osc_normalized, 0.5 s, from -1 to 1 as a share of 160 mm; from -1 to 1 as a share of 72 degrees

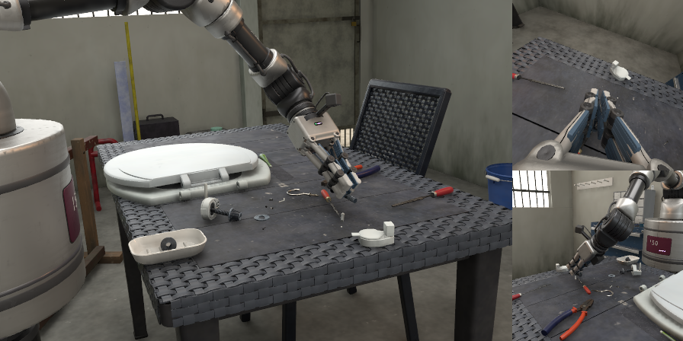R 657 -45 60, 15 -73 -67, -98 -19 -1, 7. Camera 175 -869 356, 33 90 -27, 93 -36 -5

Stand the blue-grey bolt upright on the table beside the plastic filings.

[-0.575, -0.207, -0.061, -0.044, 0.005, -0.327, 1.00]
